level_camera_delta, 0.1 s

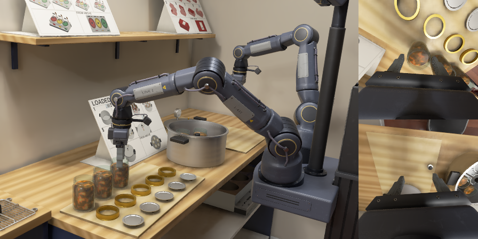R 311 381 1937, 0 100 0, -33 0 -94, 76. L -171 507 1327, 0 100 0, 5 0 -100, 74. Base. Camera 613, 2 25 97, 100 -7 0

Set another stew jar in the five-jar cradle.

R500500500 L500502500 B500500500
